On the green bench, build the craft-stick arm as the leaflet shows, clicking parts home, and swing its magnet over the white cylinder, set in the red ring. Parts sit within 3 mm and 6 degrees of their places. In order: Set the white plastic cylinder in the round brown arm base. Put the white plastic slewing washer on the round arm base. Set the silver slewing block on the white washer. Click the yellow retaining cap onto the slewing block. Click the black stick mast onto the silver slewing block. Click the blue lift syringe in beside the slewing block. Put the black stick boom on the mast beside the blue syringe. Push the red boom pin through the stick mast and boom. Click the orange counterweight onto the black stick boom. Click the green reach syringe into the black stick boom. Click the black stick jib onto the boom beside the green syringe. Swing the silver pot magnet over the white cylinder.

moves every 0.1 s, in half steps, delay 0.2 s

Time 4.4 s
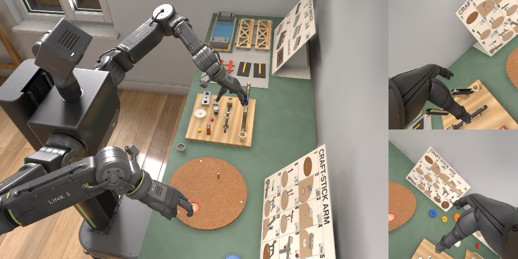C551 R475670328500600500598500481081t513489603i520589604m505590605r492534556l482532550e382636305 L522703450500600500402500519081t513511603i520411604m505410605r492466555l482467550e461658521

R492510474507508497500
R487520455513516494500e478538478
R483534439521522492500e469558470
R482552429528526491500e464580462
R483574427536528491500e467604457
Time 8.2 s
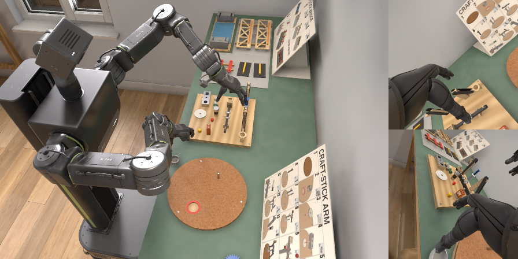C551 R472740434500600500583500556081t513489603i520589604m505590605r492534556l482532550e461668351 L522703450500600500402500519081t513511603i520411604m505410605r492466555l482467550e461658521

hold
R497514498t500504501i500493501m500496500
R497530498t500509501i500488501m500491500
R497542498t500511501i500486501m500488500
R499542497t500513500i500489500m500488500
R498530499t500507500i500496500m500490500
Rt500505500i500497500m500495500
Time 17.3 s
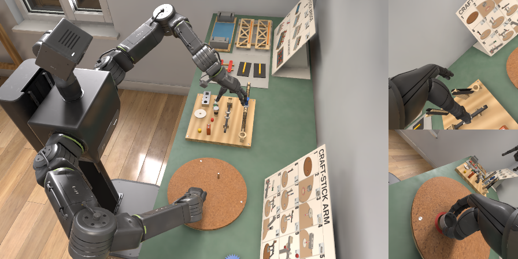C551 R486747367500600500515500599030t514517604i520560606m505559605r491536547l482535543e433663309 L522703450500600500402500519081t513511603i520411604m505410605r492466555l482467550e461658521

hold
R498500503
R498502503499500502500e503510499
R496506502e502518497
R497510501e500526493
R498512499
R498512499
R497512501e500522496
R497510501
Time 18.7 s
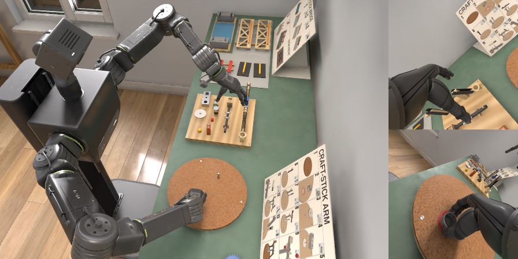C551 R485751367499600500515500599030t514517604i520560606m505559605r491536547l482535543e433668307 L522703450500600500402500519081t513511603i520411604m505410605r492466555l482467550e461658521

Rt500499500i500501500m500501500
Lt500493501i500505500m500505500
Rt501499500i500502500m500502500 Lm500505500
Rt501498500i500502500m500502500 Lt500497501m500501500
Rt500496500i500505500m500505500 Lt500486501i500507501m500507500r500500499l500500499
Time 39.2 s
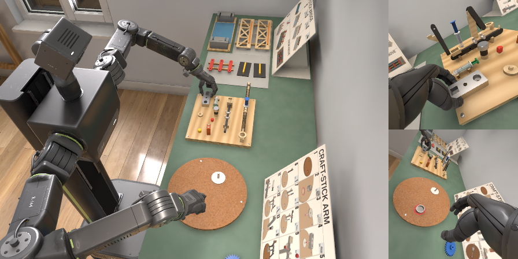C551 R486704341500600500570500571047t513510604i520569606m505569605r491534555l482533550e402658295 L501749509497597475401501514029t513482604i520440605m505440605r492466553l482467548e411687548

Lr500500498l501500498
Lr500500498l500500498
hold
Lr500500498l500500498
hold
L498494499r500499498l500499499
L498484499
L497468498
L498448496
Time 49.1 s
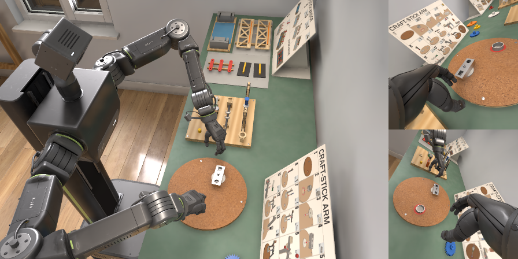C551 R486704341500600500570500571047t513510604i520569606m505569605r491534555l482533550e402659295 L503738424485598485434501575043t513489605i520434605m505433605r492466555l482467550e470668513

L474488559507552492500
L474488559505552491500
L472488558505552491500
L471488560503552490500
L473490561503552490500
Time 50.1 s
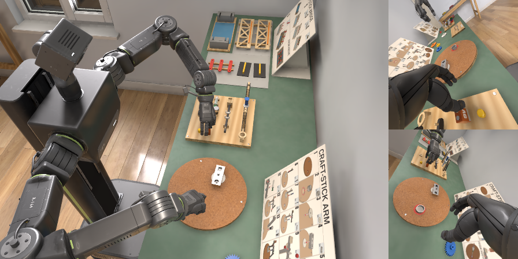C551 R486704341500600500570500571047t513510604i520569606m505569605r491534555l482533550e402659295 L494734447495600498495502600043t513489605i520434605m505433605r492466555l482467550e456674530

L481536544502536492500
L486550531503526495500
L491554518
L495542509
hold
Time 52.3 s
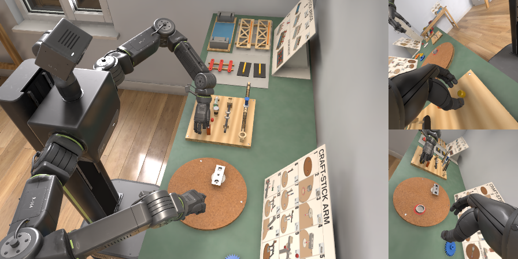C551 R486704341500600500570500571047t513510604i520569606m505569605r491534555l482533550e402659295 L491745454500600500519500598030t513483605i520440605m505440605r492466555l482467550e455678532

L497510501t500498500i500501500l501500500
L500514500t500495499i500503499m500503499l500500499
L500518500t500489498i499506499m500506499r500500498l500500498
Lt499501500i500499500m500500501r500501500l500501500
L497510501i500498501m500498501r500500501l500500501
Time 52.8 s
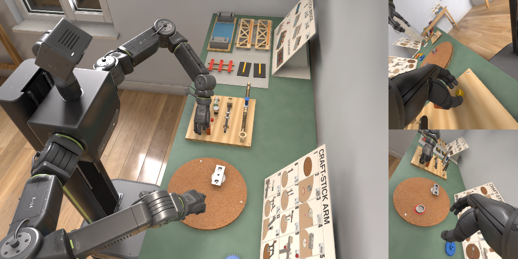C551 R486704341500600500570500571047t513510604i520569606m505569605r491534555l482533550e402659295 L491748454500600500519500598021t513477604i520444604m505443604r492466555l482467549e455679532

Lr500500501
L497502501
hold
hold
Lt501495500i500505500m500505500
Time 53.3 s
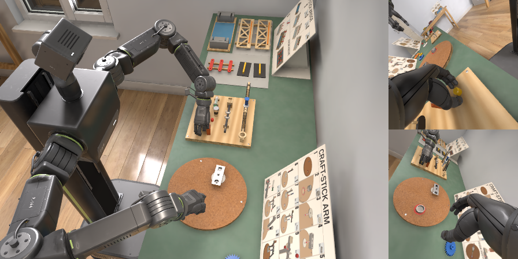C551 R486704341500600500570500571047t513510604i520569606m505569605r491534555l482533550e402659295 L491749454501600500519500598026t512480604i520441605m505441605r492466555l482467550e455680531

hold
Li500506500m500506500
Lt500496500i500506500m500506500
Li500506500m500506500
Lt500497501i500506500m500506500
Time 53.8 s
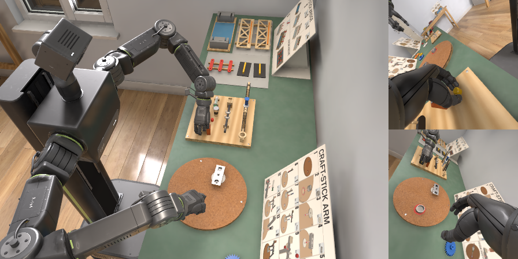C551 R486704341500600500570500571047t513510604i520569606m505569605r491534555l482533550e402659295 L491749454501600499519500598015t513475604i520448606m505448606r492466555l482467550e455680532

Lt500501500m500506499
Lt500495499i499503499m500502499
Lt501486495i499506497m500505497r500500498l501500498
Lt502477491i498509496m499507495
Lt503477491i498510496m499509495r500500497
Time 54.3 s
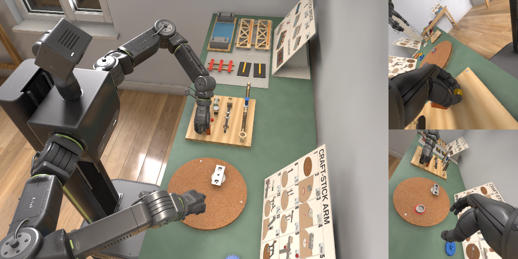C551 R486704341500600500570500571047t513510604i520569606m505569605r491534555l482533550e402659295 L491749454501600500519500598010t512474605i520452606m505452605r492466555l482467550e455680531

Li497512495m499510495l501500498
Lr500500498
Lr500500498l500500498
Lr500500498l500500498
hold
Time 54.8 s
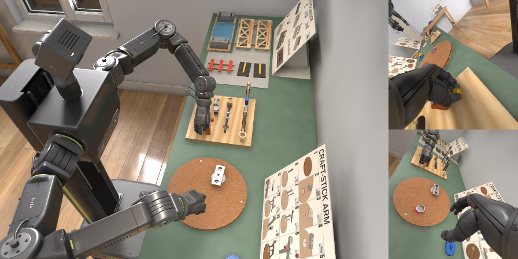C551 R486704341500600500570500571047t513510604i520569606m505569605r491534555l482533550e402659295 L491749454501600500519500598008t513472604i519451606m505453605r492466552l483467547e455680531

Lt502479492r500500498l500500498
hold
L499498502
L499490502m500509496r500499498l500499499
L498478499
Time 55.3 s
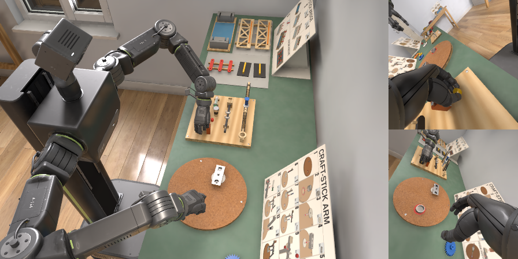C551 R486704341500600500570500571047t513510604i520569606m505569605r491534555l482533550e402659295 L491749454500600500519500598008t513472604i519451606m505453605r492467549l482467544e455680531

L500460493
L504446481
L512440456e530474474
L521442426e553470450
L529456396e570468430
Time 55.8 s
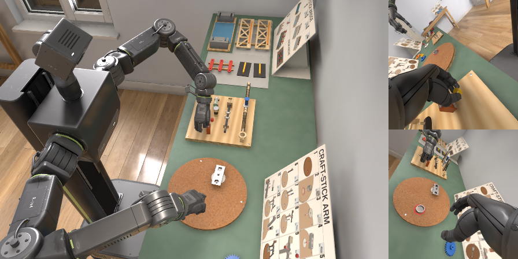C551 R486704341500600500570500571047t513510604i520569606m505569605r491534555l482533550e402659295 L492742452500600500519500598008t513472604i519451606m505453605r492466548l482466543e456678531

Re502500501 L535470379500498500500e580476408
L539482369e582482398
L539486365498496499500e578484388
L539492365
L538492367498496499500
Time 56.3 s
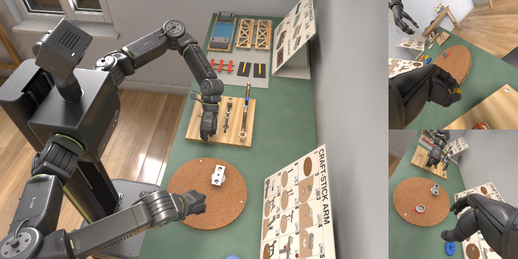C551 R486704341500600500570500571047t513510604i520569606m505569605r491534555l482533550e402658296 L499736430500600501518500598008t513472604i519451606m505453605r492466548l482466543e470673515

L536494373
L534498381
L529502394e534510397
L526508410498498496500e525512412
L518518434e517514433
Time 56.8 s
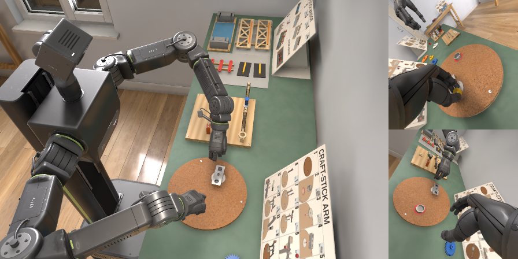C551 R486704341500600500570500571047t513510604i520569606m505569605r491534555l482533550e402658296 L506736406499600501517500599008t513472604i519451606m505453605r492466548l482466543e481673493

L512526456
L506522478498498499500
hold
hold
hold
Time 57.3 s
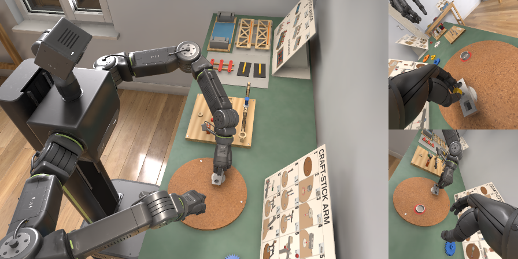C551 R486704341500600500570500571047t513510604i520569606m505569605r491534555l482533550e402658295 L509739397500600500516500599008t513472604i519451606m505453605r492466548l482466543e483676484

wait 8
L499500502496500500500t501479492r500499499l500499499
L499502502492500502500
L499506502
L498508503
L499510502
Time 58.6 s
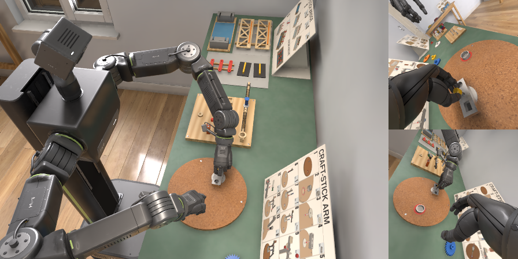C551 R486704341500600500570500571047t513510604i520569606m505569605r491534555l482533550e402658295 L509740397500600497515503599008t512472604i519451606m505453605r492465547l482465543e483677484

L499510502
L499512502
L498512503
L498512503
L496512502
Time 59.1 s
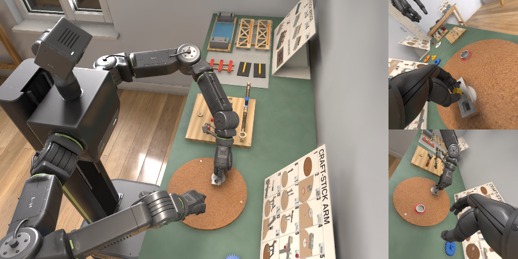C551 R486704341500600500570500571047t513510604i520569606m505569605r491534555l482533550e402658295 L509742397499600496515504599008t512472604i519451606m505453605r492465547l482465543e483679484

hold
hold
hold
L499500502
L499502502t504470485i497517492m499514493r499499500
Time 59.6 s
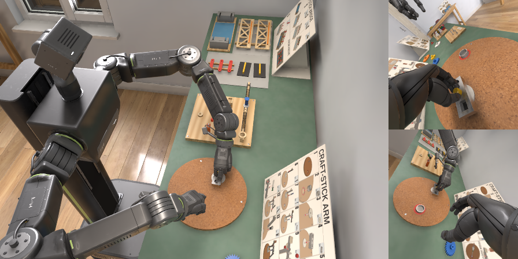C551 R486704341500600500570500571047t513510604i520569606m505569605r491534555l482533550e402658295 L509744397499600496515504599008t512472604i519452605m505452605r492465547l482465543e483680484

L499506502t506464480i497520490m499517490
L499510502t506464479i498522489
L498512503
L498514503m500515491
L496516502
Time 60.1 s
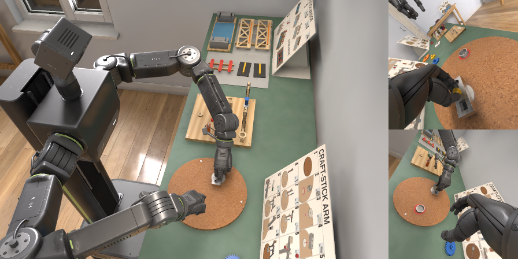C551 R486704341500600500570500571047t513510604i520569606m505569605r491534555l482533550e402658295 L509744397499600496515504599005t512471603i519451606m504454604r491464547l482465542e483681484

hold
L496512502
L496508502
L496504502
L496498502
L496494502t507467481m500513493
hold
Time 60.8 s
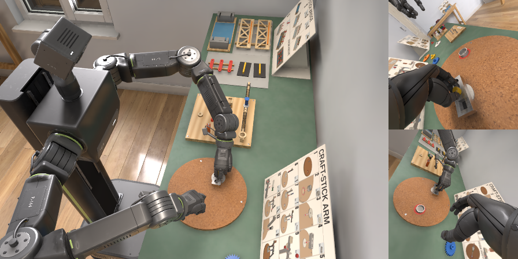C551 R486704341500600500570500571047t513510604i520569606m505569605r491534555l482533550e402658295 L510745397499600496515504599004t511470603i520451606m504455604r491464547l482465542e483681484

Li496523488
hold
hold
L496498502
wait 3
Lt503478491i497515494m500509495
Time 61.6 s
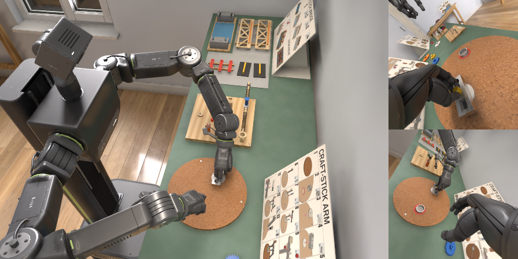C551 R486704341500600500570500571047t513510604i520569606m505569605r491534555l482533550e402658295 L510745397499600496515504599004t512470603i520451606m505455605r491464547l482465542e483681484

Lt500496499i500503499m500502499
Lt500501500i500499500m500499500
Lt500501500i499498500m500498500
Lt500501499i499498500m500498500
Li500498500m500498500
Lt500507500i500493500m500490500r500501502l500501502
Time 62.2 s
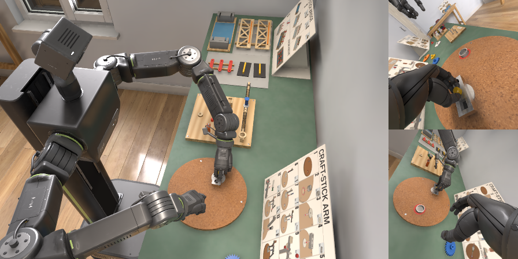C551 R486704341500600500570500571047t513510604i520569606m505569605r491534555l482533550e402658295 L510744397499600496515504599010t512473604i520449606m505453605r491464547l482465542e483681484

Lt500511501i500491500m500485500r501502503
Lt500509501i500493499m500485499r500502505l501502505
L499498502t500503501m500494500r500501503l500500503
Lm501500500l500500502
Lr500500502l500500501
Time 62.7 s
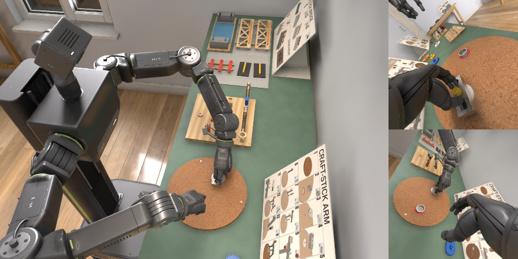C551 R486704341500600500570500571047t513510604i520569606m505569605r491534555l482533550e402658295 L509744397499600496515504599031t512482604i520440605m505438605r492466551l482467546e483681484

L499492502m500502500l500500501
L496478502
L499464506499498502500r500500502l501500501
L504454521500492504500l501500501
L513450540499484509500r500500502
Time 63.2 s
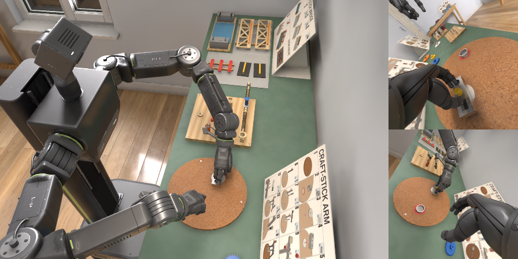C551 R486704341500600500570500571047t513510604i520569606m505569605r491534555l482533550e402658295 L509742397499600496515504599029t512481605i520440605m505440605r491466554l481466548e483680485

L525452564499472513500l500500501
L533456585499464518500e482478566
L539458598498458522500e476476572
L540462605497454524500
L540462608499454525500
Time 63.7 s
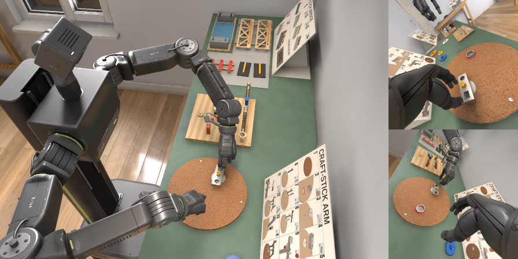C551 R486704341500600500570500571047t513510604i520569606m505569605r491534555l482533550e402658295 L514734408491599495497505600029t512481605i520439605m505440605r491466555l482467549e480675495

L540462608497454524500
L542464609497454524500
L542464609495454525500e469494560
L541464611493454524500e469492556
L541464611491452523500e468492553
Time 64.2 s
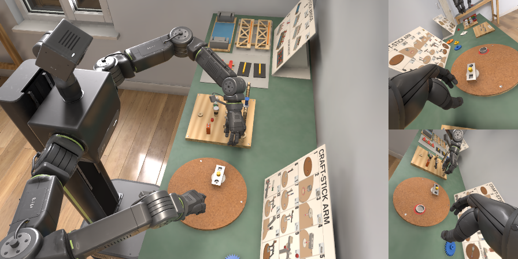C551 R486704341500600500570500571047t513510604i520569606m505569605r491534555l482533550e402659296 L522727429478597487466504594029t512481605i520439605m505440605r491466555l482467549e474673509

L539466610489452522500e467496550
L539466610488454521500e467502548
L539466610488454521500e467502543
L539466610486454520500e466502541
L539464610484454519500e470500535
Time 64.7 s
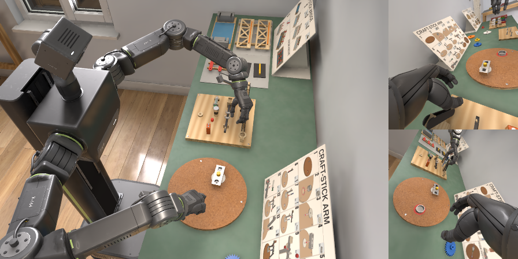C551 R486704341500600500570500571047t513510604i520569606m505569605r491534555l482533550e402658295 L529720449470591472438504579029t512481605i520439605m505440605r491466555l482467549e467672519

L538464611484454519500
L538464611484454516500
L537466610482452515500
L537466610480452514500
L536468608478454513500
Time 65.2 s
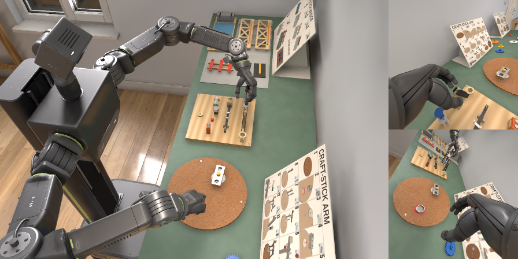C551 R486704341500600500570500571047t513510604i520569606m505569605r491534555l482533550e402658295 L537713470471584453417502556029t512481605i520439605m505440605r491466555l482467549e461673526

L535472605479456511500
L532484598480458509500e486502512
L528504586483462509500e489510510
L522524572487468506500e496520507
L515542549492478505500e500534504
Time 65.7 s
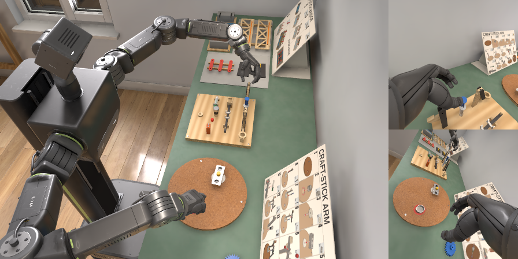C551 R486704341500600500570500571047t513510604i520569606m505569605r491534555l482533550e402658295 L544708489481574435404501529029t512481605i520439605m505440605r491466555l482467549e457674530

L509546528e502534501
L502536513499494502500
hold
hold
hold
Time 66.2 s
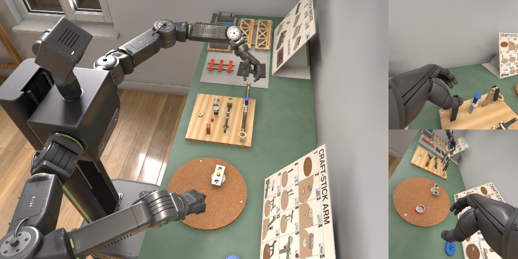C551 R486704341500600500570500571047t513510604i520569606m505569605r491534555l482533550e402658295 L547716495486571431402500520029t512481605i520439605m505440605r491466555l482467549e456679531

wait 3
L497498498
L496496495
hold
hold
L498498499
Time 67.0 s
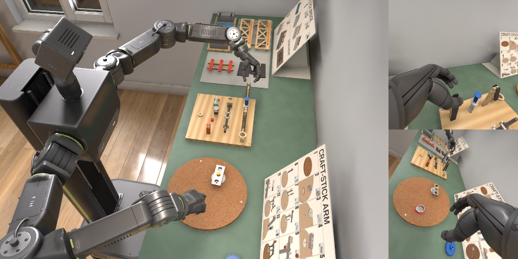C551 R486704341500600500570500571047t513510604i520569606m505569605r491534555l482533550e402658295 L547716495486571431402500519029t512481605i520439605m505440605r491466555l482467549e456679531

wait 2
L498512499498500499500
L496526500
L496540500
L496544500
L496542500e508528495
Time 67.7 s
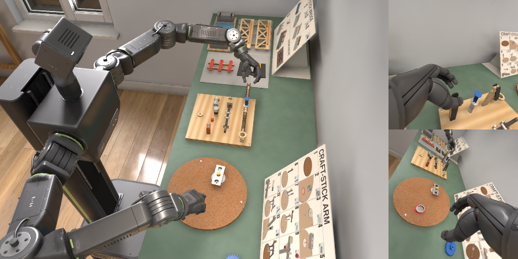C551 R486704341500600500570500571047t513510604i520569606m505569605r491534555l482533550e402658295 L547719495486571431402500519029t512481605i520439605m505440605r491466555l482467549e456681531

L497536501e506528494
L497524501
hold
hold
hold
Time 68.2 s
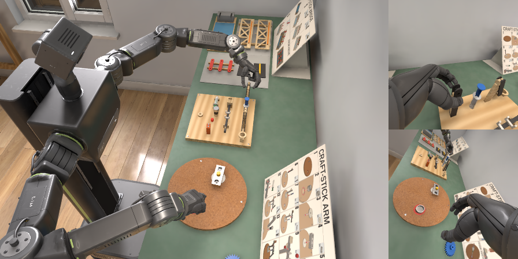C551 R486704341500600500570500571047t513510604i520569606m505569605r491534555l482533550e402658295 L547725495486571431402500520029t512481605i520439605m505440605r491466555l482467549e456685530

hold
Lt500497500i500502500m500502500l501501501
Lt500495500i500504500m500504500
Lt500495500m500504500
Lt500495500i500504500m500504500
Lt500496500i500504500m500504500
Lt500496500i500504500m500504500
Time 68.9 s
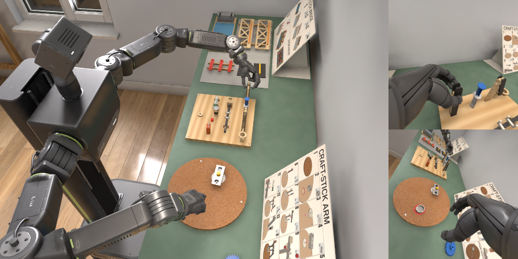C551 R486704341500600500570500571047t513510604i520569606m505569605r491534555l482533550e402658295 L546726495486571431402500519021t512477605i520443605m505443605r491466556l482468550e456685530

Lt500496500i500504500m500504500
Lt500495500i499504500m500504500
Lt500500499i499504500m500505500
Lt500495498i499501499m500501499
Lt501487496i499504499m500504498r500500498l500500498
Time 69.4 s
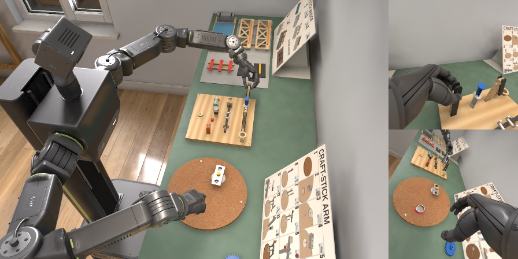C551 R486704341500600500570500571047t513510604i520569606m505569605r491534555l482533550e402658295 L546725495486571431402500519012t512473605i520448605m505448605r491466556l482468550e456685530

Lt502479493i499506498m500506497
Li499508497m500508496r500500497
Lt502482493i499510496m499510495l501500498
Lr500500498
Lt502482493i499509497m499510496r500500498l501499498
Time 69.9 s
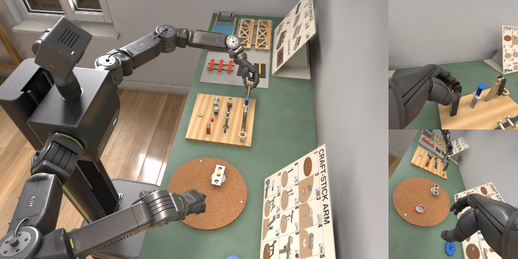C551 R486704341500600500570500571047t513510604i520569606m505569605r491534555l482533550e402658295 L547726495486571431402500519010t513470604i520448605m506448605r492466553l482467548e456685530

Lr500500498l500500498
hold
Lr500500498l500500498
L498496499
L498490499
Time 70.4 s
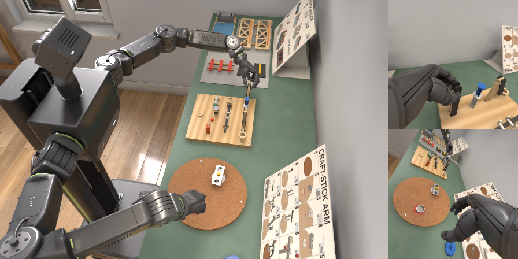C551 R486704341500600500570500571047t513510604i520569606m505569605r491534555l482533550e402658295 L546726495486571431402500519010t513471604i520448605m505449605r492467550l482467545e456685530

L498482499r500499498l500499499
L497472498
L497462498
L493442496
L489424491
L468408476
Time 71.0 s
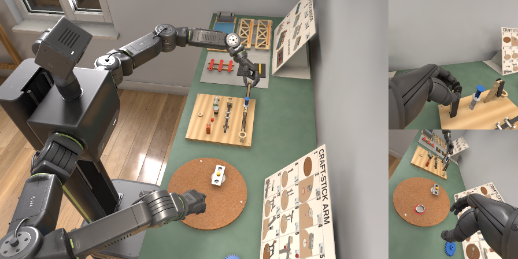C551 R486704341500600500570500571047t513510604i520569606m505569605r491534555l482533550e402658295 L547721495486571431402500519010t513471604i520448605m505449605r492466548l482466544e456683531

L446404458502502497500
L420422436503502495500
L401446420504504493500
L388470410504504493500
L382486406502504492500
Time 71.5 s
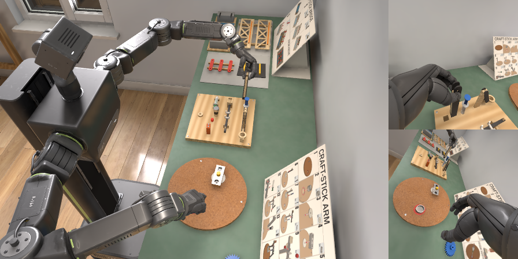C551 R486704341500600500570500571047t513510604i520569606m505569605r491534555l482533550e402658295 L539706488487572432402501520010t513471604i520448605m505449605r492466548l482466544e446678537

L381494403502504492500
L379498402502504492500
L380498400505506491500
L385498396505506491500
L397500387505506491500
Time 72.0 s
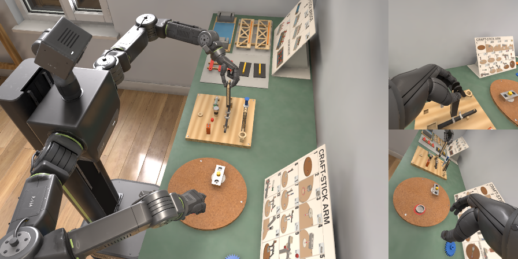C551 R486704341500600500570500571047t513510604i520569606m505569605r491534555l482533550e402658295 L517704470490575434402506521010t513471604i520448605m505449605r492466548l482466544e434678543

L413500376504504493500
Re502498501 L438500365504504493500e565486473
L461500358503504490500
L485498354503504490500
L502498352503504490500
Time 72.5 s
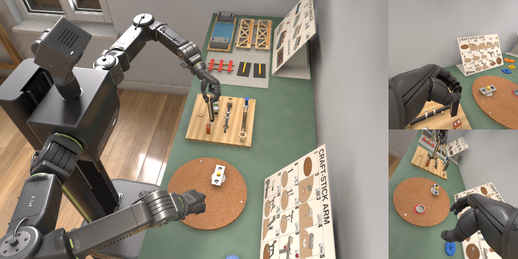C551 R486704341500600500570500571047t513510604i520569606m505569605r491534555l482533550e402658296 L501704448493578438403510524010t513471604i520448605m505449605r492466548l482466544e439677541

L512498351503504490500
L517500351503504490500
L518508357502502492500e615494382
L518516369502502492500
L515532390
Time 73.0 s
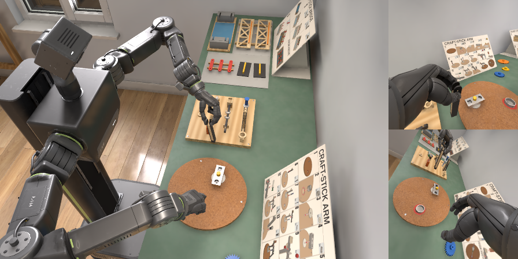C551 R486704341500600500570500571047t513510604i520569606m505569605r491534555l482533550e402657296 L502704420496580441405515527010t513471604i520448605m505449605r492466548l482466544e464675523

L511544416501502494500
L507554446
L502554469
L501540487
hold
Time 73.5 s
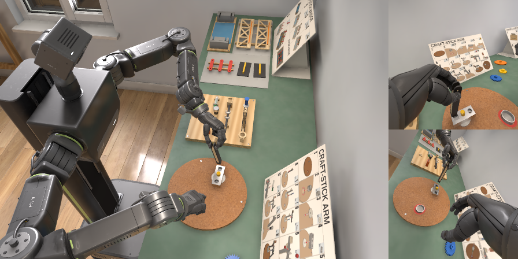C551 R486704341500600500570500571047t513510604i520569606m505569605r491534555l482533550e402657296 L505711401498581442406518529010t513471604i520448605m505449605r492466548l482466544e474679509

hold
hold
hold
L499500502
hold
